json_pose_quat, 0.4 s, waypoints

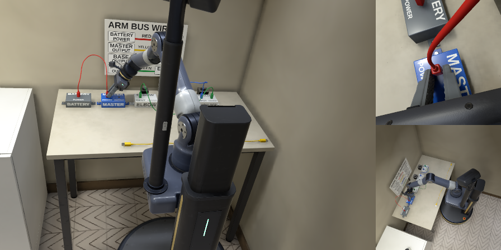R 609 296 59, 0 58 -82, 100 -1 0, 17. Base. Camera -865 347 911, 78 -27 -56, -22 -96 15
{"arm": {"position": [0.609, 0.296, 0.059], "rotation": [0.215, -0.678, -0.670, -0.214], "gripper": 0.017}, "base": [0.000, 0.000, 0.000]}

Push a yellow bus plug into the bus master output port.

{"arm": {"position": [0.609, 0.293, 0.064], "rotation": [0.215, -0.678, -0.670, -0.213], "gripper": 0.046}}
